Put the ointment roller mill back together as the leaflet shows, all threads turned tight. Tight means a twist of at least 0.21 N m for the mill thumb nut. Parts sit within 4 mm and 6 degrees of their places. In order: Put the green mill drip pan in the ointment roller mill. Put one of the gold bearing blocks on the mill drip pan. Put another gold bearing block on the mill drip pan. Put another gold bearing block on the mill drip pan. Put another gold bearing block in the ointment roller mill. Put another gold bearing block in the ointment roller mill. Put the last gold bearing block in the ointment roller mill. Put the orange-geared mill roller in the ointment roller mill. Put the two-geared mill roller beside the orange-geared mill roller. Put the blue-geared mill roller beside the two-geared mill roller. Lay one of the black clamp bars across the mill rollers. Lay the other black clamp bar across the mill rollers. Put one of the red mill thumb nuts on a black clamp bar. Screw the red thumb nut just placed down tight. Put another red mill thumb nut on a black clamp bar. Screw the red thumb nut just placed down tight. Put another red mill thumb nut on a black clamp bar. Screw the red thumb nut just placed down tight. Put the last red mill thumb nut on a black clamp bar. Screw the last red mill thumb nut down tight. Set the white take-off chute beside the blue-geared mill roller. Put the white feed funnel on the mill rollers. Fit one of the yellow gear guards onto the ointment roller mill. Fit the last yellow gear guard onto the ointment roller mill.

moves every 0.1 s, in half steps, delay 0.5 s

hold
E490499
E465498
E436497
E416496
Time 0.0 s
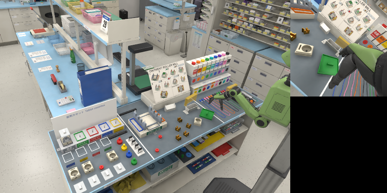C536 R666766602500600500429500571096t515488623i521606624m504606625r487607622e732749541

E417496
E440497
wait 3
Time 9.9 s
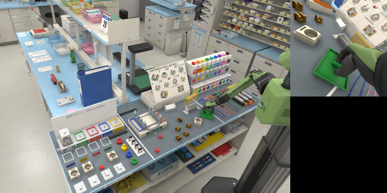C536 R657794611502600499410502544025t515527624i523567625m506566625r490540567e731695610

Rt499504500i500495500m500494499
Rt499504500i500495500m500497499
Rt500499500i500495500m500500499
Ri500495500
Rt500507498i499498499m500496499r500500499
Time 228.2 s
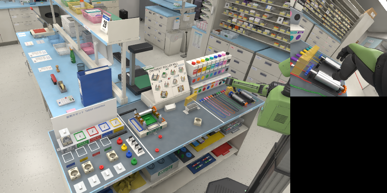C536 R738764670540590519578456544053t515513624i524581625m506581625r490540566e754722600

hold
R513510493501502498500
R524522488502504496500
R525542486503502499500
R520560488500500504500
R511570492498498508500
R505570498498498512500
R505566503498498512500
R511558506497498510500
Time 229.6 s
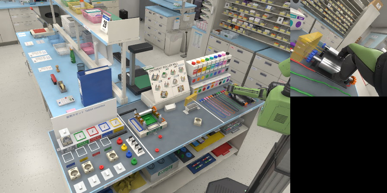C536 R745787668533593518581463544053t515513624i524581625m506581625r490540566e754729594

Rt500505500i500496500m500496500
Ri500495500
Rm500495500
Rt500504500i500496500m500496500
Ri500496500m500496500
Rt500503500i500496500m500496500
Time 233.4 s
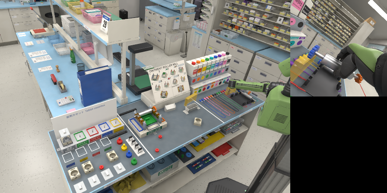C536 R742761672543585531568447551033t515522624i524570625m506570625r490542556e762716600

R471464512509484500500
R477472508506486501500
R486482504
hold
hold
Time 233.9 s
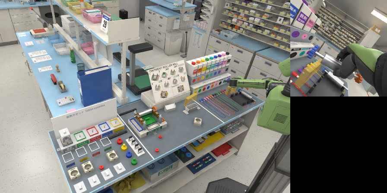C536 R734752676538581545555442560033t515522624i524570625m506570625r490542556e764706603

hold
B500500502
B501500507
B502500514
B503500523
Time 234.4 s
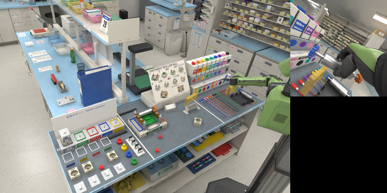C536 R730747678534580550551440562033t515522624i524570625m506570625r490542556e764703604

R495496497 B504500531
B505500538
B505500544
R496494495 B506500551
B507500557
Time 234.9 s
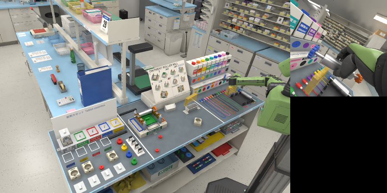C536 R725747679532580551549440563033t515522624i524570625m506570625r490542556e762703605

B508500562
R497496497500498500500 B509501567
R497496497 B509501572
B509501576
B510501579
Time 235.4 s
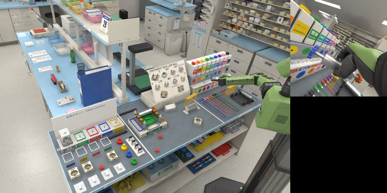C536 R692747678524580555539440570033t515522624i524570625m506570625r490542556e742703611

B511501582
Rt506542482m499481493r500501500 B511501584
B510501585
R500494496 B510501585
B511501585
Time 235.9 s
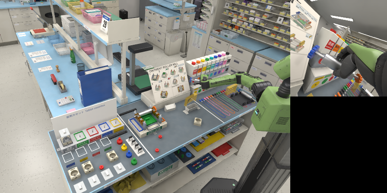C536 R639747665508580560518440578033t515522624i524570625m506570625r490542556e706703614

B511501584
B511501582
R501496496 B510501580
B509501577
B509501573
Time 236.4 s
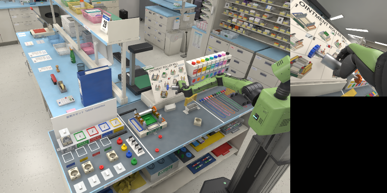C536 R582747632489580559493440580033t515522624i524570625m505570625r490543556e662703605

B509501568
B508501564
B507501558
B507501553
R504496501 B506501546
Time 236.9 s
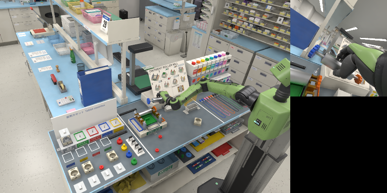C536 R540747586472580554470440574033t516522624i524570625m505570625r490543556e625703583

B505501539
B504501532
B503501525
B502501517
R504496501 B501501510
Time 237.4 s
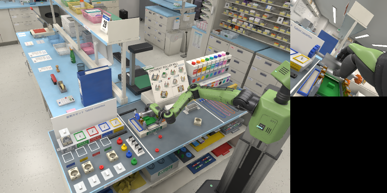C536 R519747545461580546455440566033t516522624i524570625m505570625r490543556e601703560

hold
hold
hold
R503496511504504501500 B500500500
R504498526506508500500
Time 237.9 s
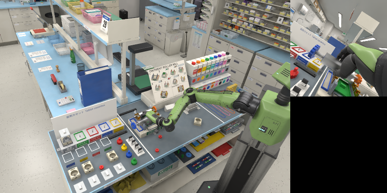C536 R513747526457580542449440561033t516522624i524570625m505570625r490543556e592703547

R506500542510510501500
R507500552512512502500
R509498557513512504500
R512498556513512504500
R514498557515510507500
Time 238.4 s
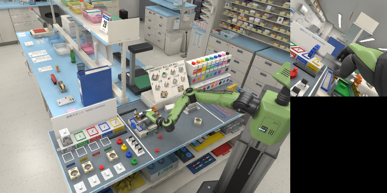C536 R513748529458578546450438561033t516522624i524570625m505570625r490543556e592703547

R512498556514508509500t504542482m500481493
R512496556514508509500
R512496554512508508500
R514494555513506510500
R514494555513504510500
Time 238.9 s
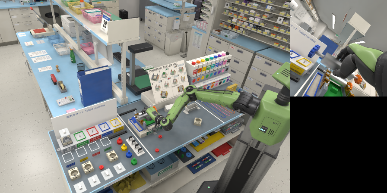C536 R515748543461572558458430558033t516522624i524570625m505570625r490543556e592700548

R514494550512504508500
R513494544511504505500
R511494533509502505500
R508494521507502504500
R505494510
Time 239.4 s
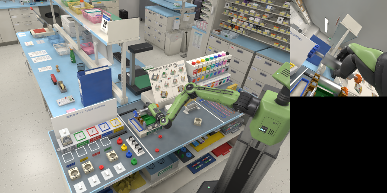C536 R518748559459560569468420551033t515522624i524570625m506570625r490543556e593696550

hold
hold
R503498499
hold
hold
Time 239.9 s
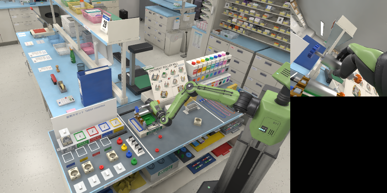C536 R520747569458552574473415544033t515522624i524570625m506570625r490543556e593693552

hold
hold
hold
R502496494
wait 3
R503502499
R503514499e500516500
R503526497e500528500
R501528496e498532499
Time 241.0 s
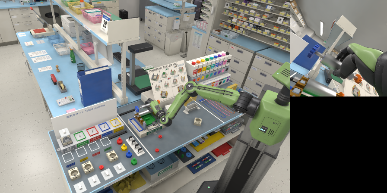C536 R520747569458552574473415544033t515522624i524570625m506570625r490543556e593693552

R499518497e500522500
R501504498500500500500
hold
hold
R504508501496498499500
R505522504490498497500
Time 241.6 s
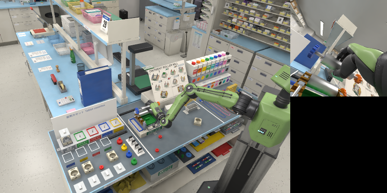C536 R520752569458552574473415544033t515522624i524570625m506570625r490543556e593699552

R507536504487496496500
R506540502485494495500
R504536501489494495500
R501526498491496495500
R501514496
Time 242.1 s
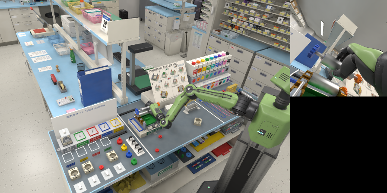C536 R520754569458554573472416546033t515522624i524570625m506570625r490543556e594700552

hold
hold
hold
hold
hold
